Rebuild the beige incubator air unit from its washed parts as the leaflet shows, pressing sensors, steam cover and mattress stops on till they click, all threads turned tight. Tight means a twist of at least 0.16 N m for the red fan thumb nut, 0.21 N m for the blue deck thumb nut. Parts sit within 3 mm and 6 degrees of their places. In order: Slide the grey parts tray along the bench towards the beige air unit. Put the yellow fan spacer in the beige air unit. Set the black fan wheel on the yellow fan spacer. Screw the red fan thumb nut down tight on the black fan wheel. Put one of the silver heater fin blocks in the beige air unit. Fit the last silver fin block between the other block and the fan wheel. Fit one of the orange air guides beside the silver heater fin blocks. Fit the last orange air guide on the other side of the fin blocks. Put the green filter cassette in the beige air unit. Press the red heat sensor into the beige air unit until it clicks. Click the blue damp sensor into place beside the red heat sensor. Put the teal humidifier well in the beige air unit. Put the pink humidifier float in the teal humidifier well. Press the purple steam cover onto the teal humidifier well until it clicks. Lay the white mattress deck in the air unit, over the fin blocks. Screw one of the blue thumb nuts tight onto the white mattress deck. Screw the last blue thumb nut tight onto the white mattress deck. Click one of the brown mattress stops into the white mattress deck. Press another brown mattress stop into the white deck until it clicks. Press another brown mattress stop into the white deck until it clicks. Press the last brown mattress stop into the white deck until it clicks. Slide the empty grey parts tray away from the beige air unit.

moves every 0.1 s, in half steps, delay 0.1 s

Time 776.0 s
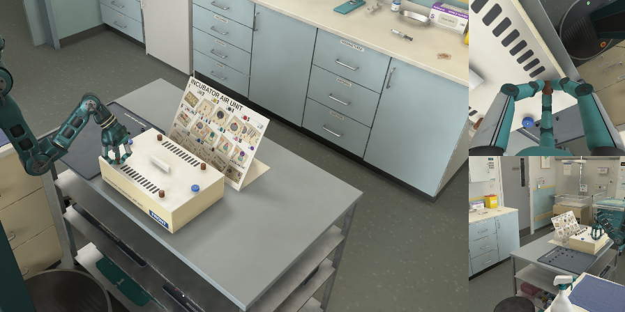C540 R403794590500600501404500528013t500487652i513508651m486508651e342774563

R500520500t500536472i459478460m542478458
R500526500t500538468i457476454m545477452
R500532500t500539466i456475450m545474449
Rm545474450
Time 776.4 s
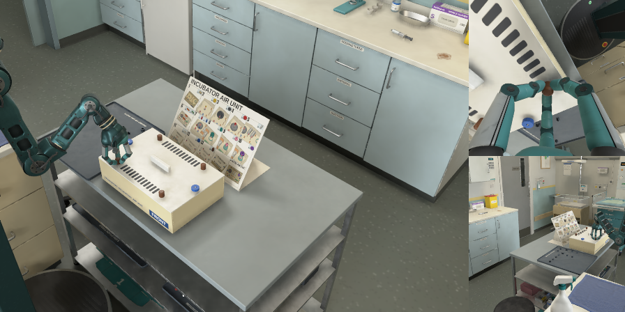C540 R403795589501600502404501528012t500488651i513507650m487508650e341774562

R498528502t500539467i456475451
hold
hold
R500520502
R500510502
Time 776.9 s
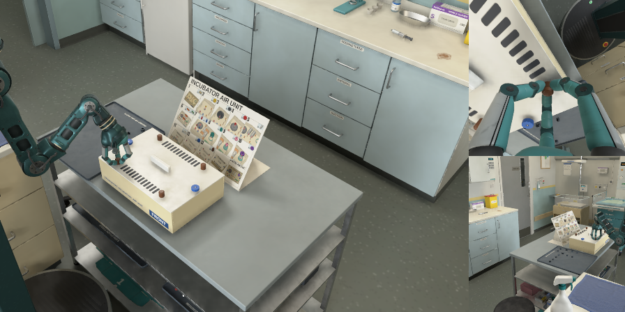C540 R403795589502600502404501528011t500488650i513507650m487508650e341774562

R500502502
R500496502
R500494502
hold
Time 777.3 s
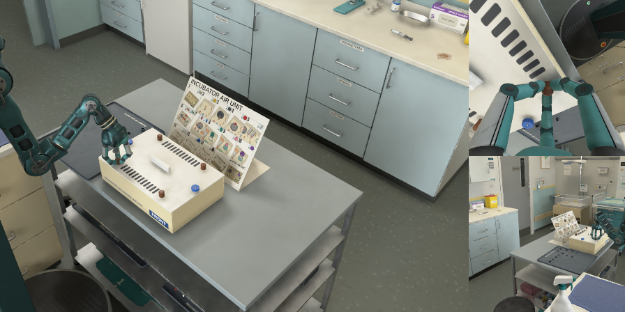C540 R403795589500600501404499528012t500488650i513507650m487508650e341774562

hold
Rt500532478i463479466m538478466
R500494502t500512494i485491492m515491492
Rt500499500i500500501m500500501
Ri501500500m499500500
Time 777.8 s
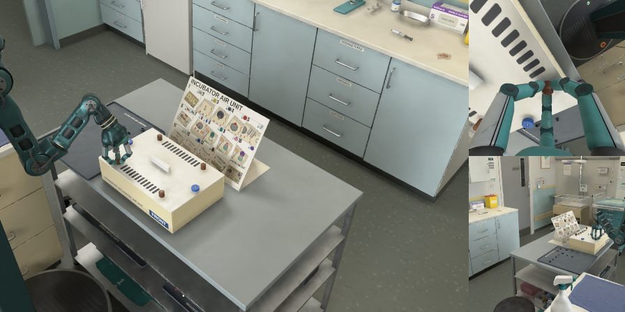C540 R403794589500600501404500528013t500487651i513508651m486508652e341774563

Rt500499499i501500499m499501499
R500496500t500499499i500500499m499501499
R498488500t500494500i504502499m496503500
R498480500t500485501i511506500m490506501
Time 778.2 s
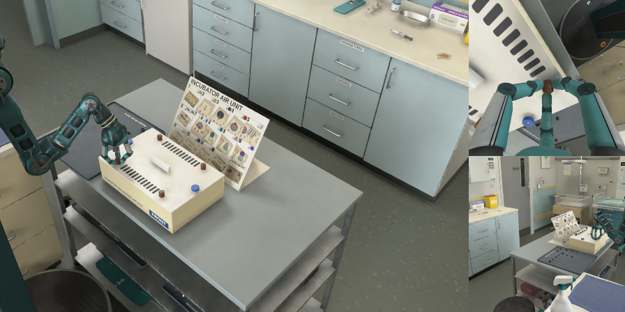C540 R403793590500600502404500528019t500484651i516509652m484509651e342774563

R500472500t500481501i516509500m485509501
R500468500t500480501i518510501m483510501
R495468507500496500500t500481500i517510501m482510500
R488474517500492500500t500482500i517510501m483510500
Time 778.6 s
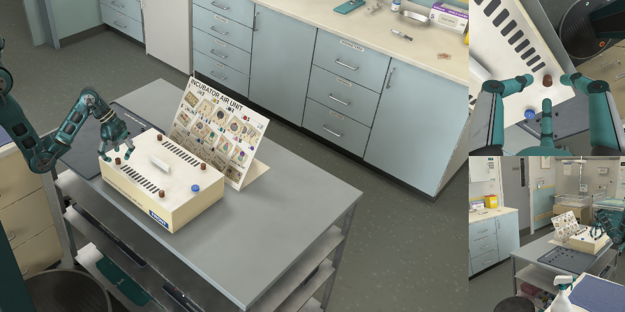C540 R403788590500600502404500527057t500463652i532518652m468518653e344773565

R477490531500484500500t500482500i517510500m483510500
R468508540500478500500t500482500i517510500m483510500
R463518544500476498500t500482500i517510500m483510500
R461520547502476498500t500482500i516509500m483510500
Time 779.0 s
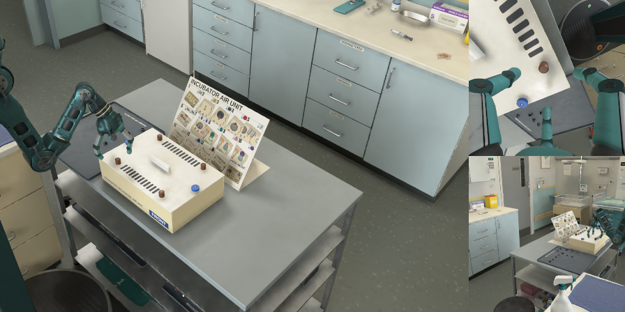C540 R398787596500600501401500516103t500440652i552530653m448530653e344773566

R461520545502474498500t500482500i516509500m484509500
R460520543502474500500t500485500i513508499m487508499
R458520541500474500500t500490500
R456520541500476498500
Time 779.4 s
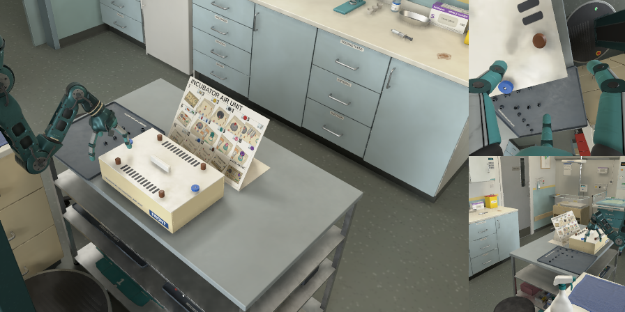C540 R390791605501600502400501498147t500418652i571541652m429541653e339774565

R456520539502476498500
R454520535502474500500
R453520533502474500500
R451524532500474500500
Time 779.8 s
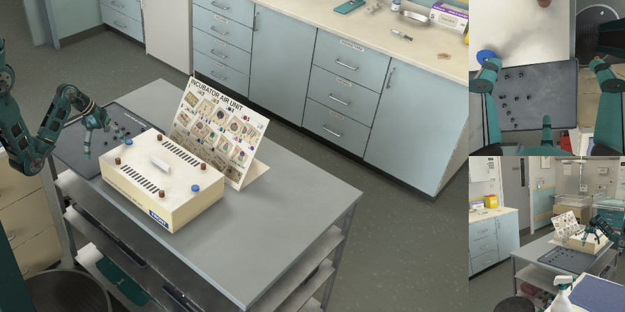C540 R380795614503600503403504478148t500414652i573542652m427542652e333775561

R451524532500474500500
R449520530500474500500
R449518526502474500500
R448518524502476500500
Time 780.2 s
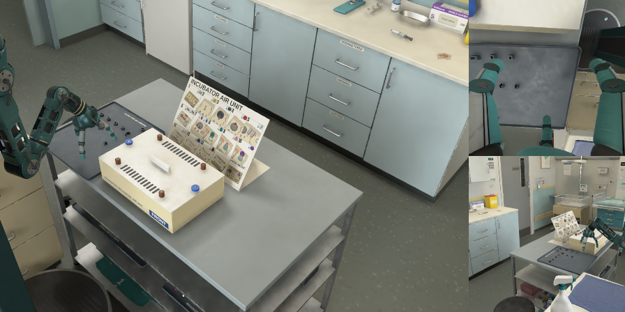C540 R371799620503600503407504462148t500415652i573542652m427542652e331775558

R448520522500476500500
R448520520500474498500
R448520518502474498500
R445520516502474500500
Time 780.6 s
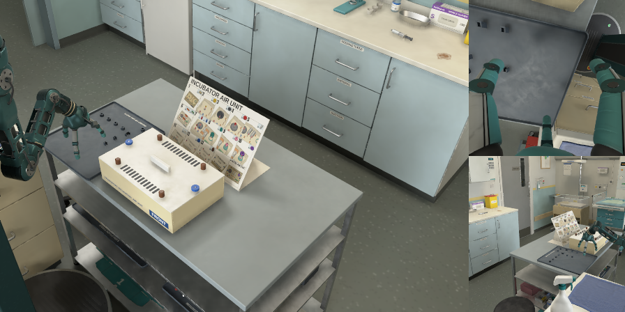C540 R360803624504600504416506446148t500415652i573542652m427542652e330775555

R445520512500476500500
R445520510500476500500
R447520510500476500500
R451522510502476500500
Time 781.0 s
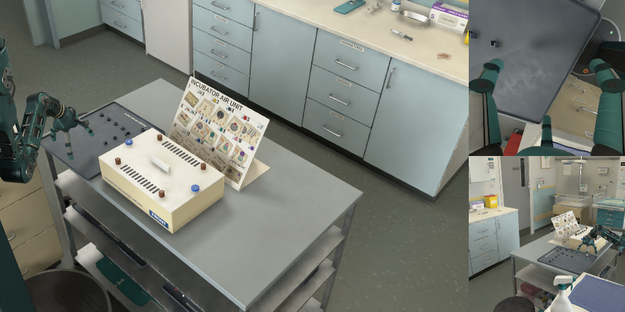C540 R349807627504600504427506432148t500415652i573542652m427542652e330775551

R463530508502482500500
R474536505500488500500
R486532502500494500500
R494526501
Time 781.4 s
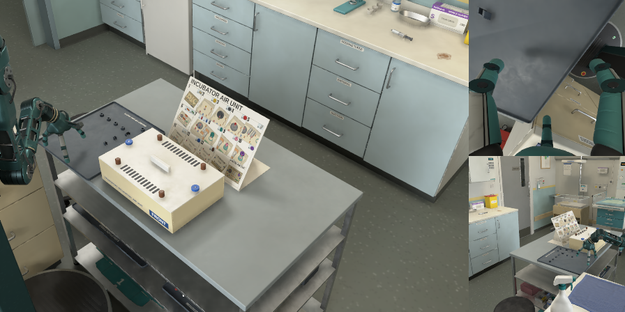C540 R342813628504600505435507424148t500415652i573542652m427542652e330775549

hold
R500504500
R500500500
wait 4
R500518500
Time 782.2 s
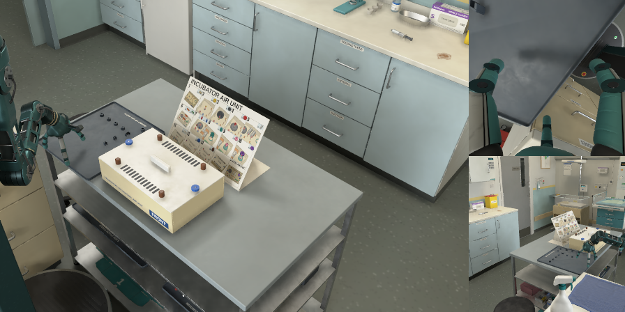C540 R341816628504600505435507424148t500415652i573542652m427542652e330775547

R500534500
R502538500
R504528504
R509516511
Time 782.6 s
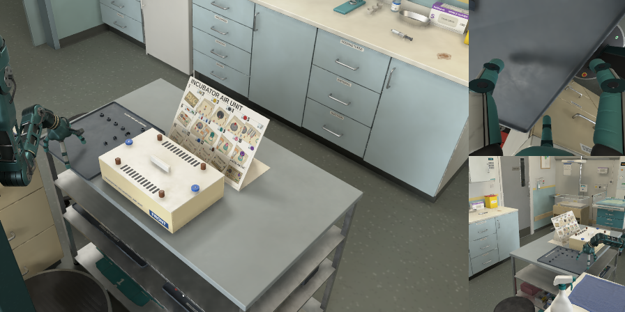C540 R341822628504600505435507424148t500415652i573542652m427542652e330775547

R514506519
R526500531i500500501
R537500544
R548500553500500498500m501500501
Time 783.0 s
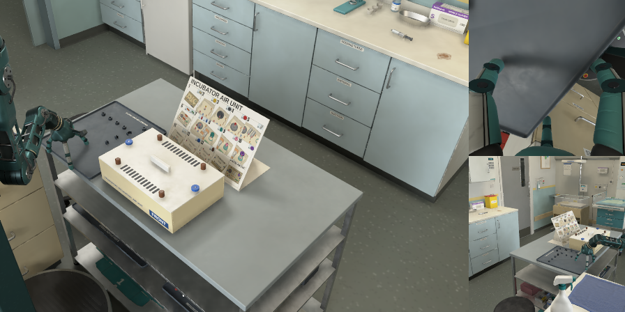C540 R345823632504600505435507424148t500416652i574543652m426543652e330775552

R551500557
R551498557i498499501
R551498557m502499501
R551498557i498499501m502499501
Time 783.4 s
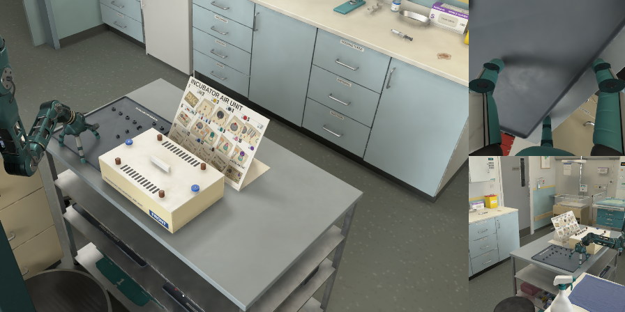C540 R355823644505600505435507424148t500416652i574543652m426543652e331774564

R551500557i498499500
R551500557m502499501
R551500557i498499500m502499501
R551500557m503498501
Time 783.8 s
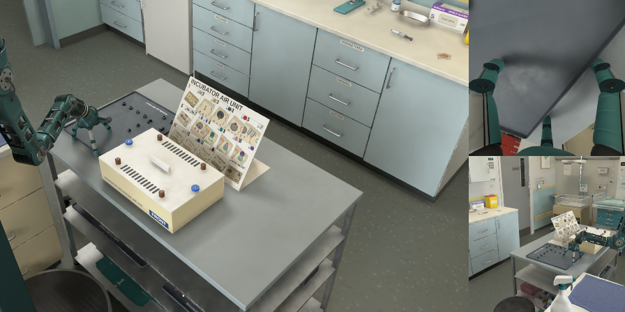C540 R364823654505600505435507424148t500416653i573542652m426543652e334773574

R551498557
R551498557
R551500557
R551500557
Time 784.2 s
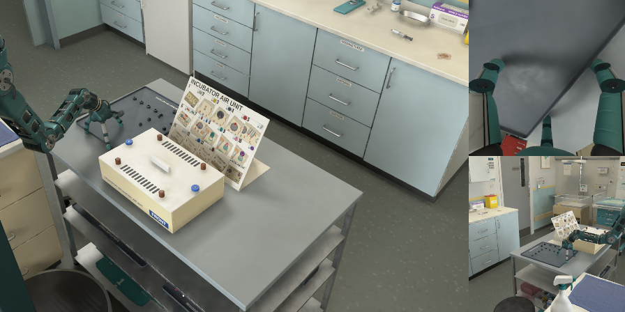C540 R374823665505600505435507424148t500416653i573542652m427542653e340768586

R548500555i499499501
R542500548
R534500536
R518498520m501500500
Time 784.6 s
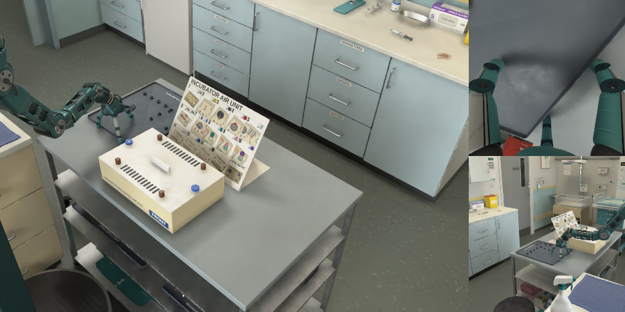C540 R384823676505600505435507424148t500416653i573542652m428542653e346761598

R507498507
hold
R500500500
hold
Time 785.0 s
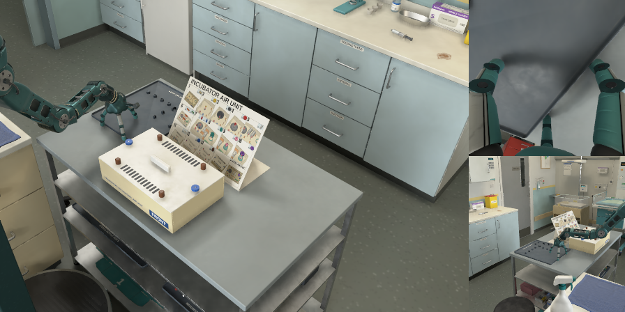C540 R386823679505600505435507424148t500416653i572542653m428541653e348759601

R498498496m499500500
R495494494
R495480494i501500500
R498466496
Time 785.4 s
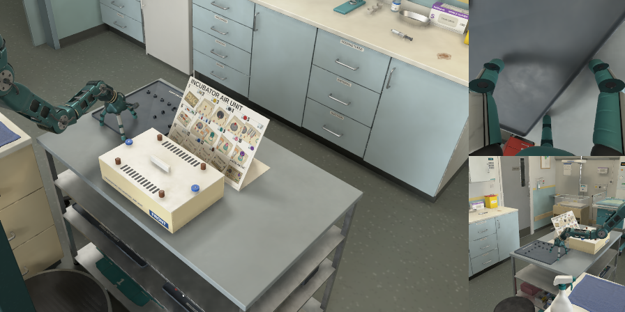C540 R386822678505600505435507424148t500416653i572542653m428542653e348759600

R495450489
R490438479498502502500
R486424467496504504500
R484414462496504504500
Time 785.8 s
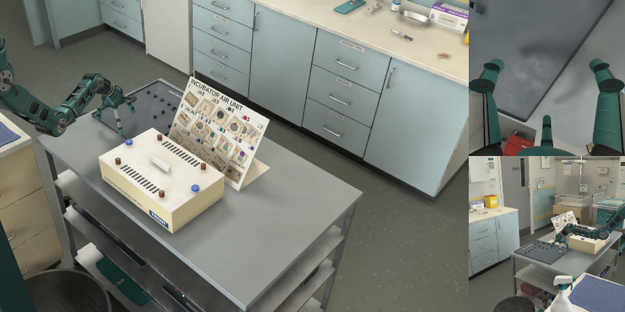C540 R384811675504600505435507425148t500416653i573542653m428542653e347761598

R483410458496504502500
R481408458496504502500
R481408458494504505500
R481410460494504505500
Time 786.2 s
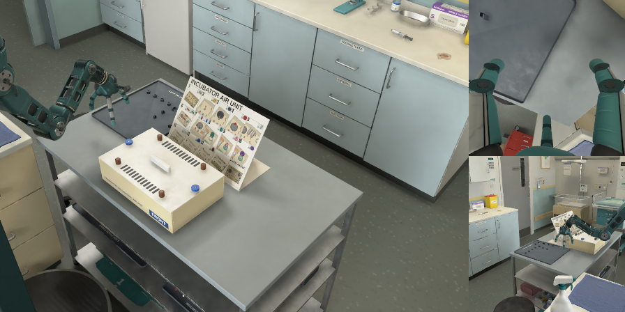C540 R380790665502600503432504427148t500416653i573542653m428542653e346763596

R484416462496504502500
R486428465496504502500
R489454473
R492480483496502502500
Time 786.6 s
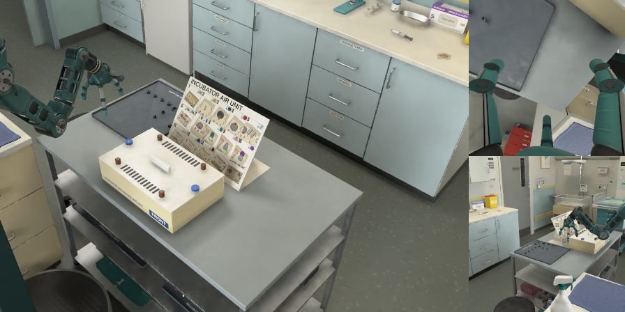C540 R377776658501600501430501428148t500416653i573542653m428542653e346761598

hold
R500500498
hold
hold
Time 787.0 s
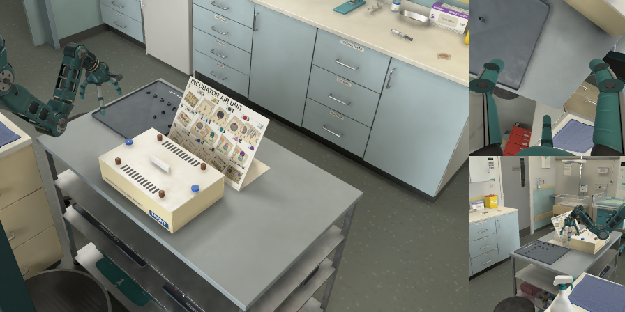C540 R377775657500600500430500429148t500416653i573542653m428542653e346761598

hold
hold
hold
hold
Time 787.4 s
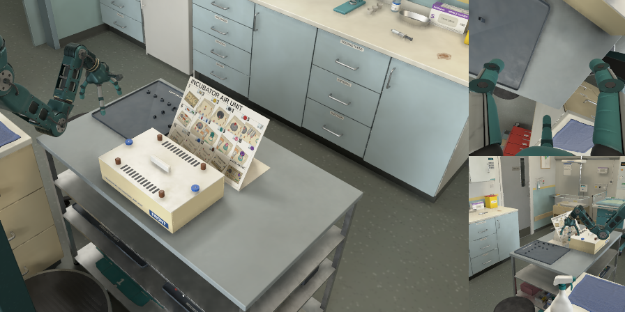C540 R377775657500600500430500429148t500416653i573542653m428542653e347761598

hold
hold
hold
hold
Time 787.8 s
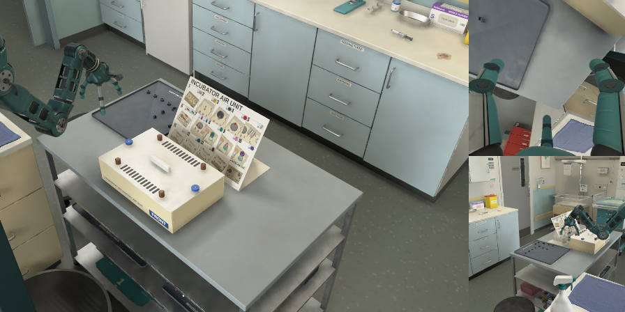C540 R377775657500600500430500429148t500416653i573542653m428542653e347761598

done
